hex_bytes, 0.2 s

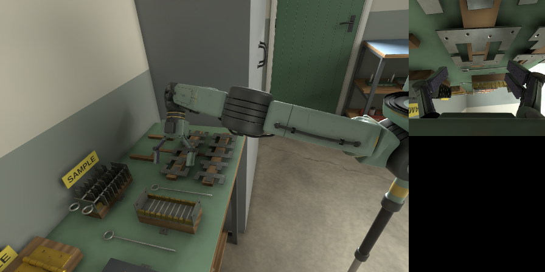R -147 465 572, -12 77 -62, 96 -8 -28, 113. Base. Camera 1356, -5 54 84, 100 9 0

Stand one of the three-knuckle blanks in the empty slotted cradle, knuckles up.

80780580C8008008000F1800800800
